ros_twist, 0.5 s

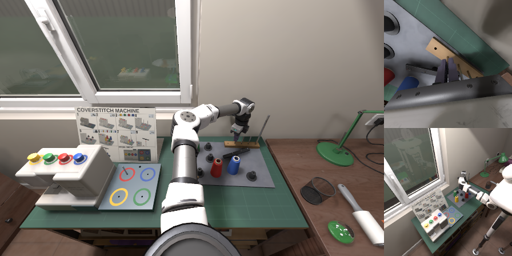R 818 -258 69, -1 0 -100, 75 -66 -1, 5. Base. Head 0 42. Camera 254 0 660, 74 0 -67, 0 -100 0

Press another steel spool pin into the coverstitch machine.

twist: {linear: {x: -0.047, y: 0.074, z: 0.120}, angular: {x: 0.00, y: 0.00, z: 0.01}}
gripper: {position: 0.000}
cmd_vel: {linear: {x: 0.000, y: 0.000}, angular: {z: 0.000}}
head: {pan: 0.00, tilt: 0.00}
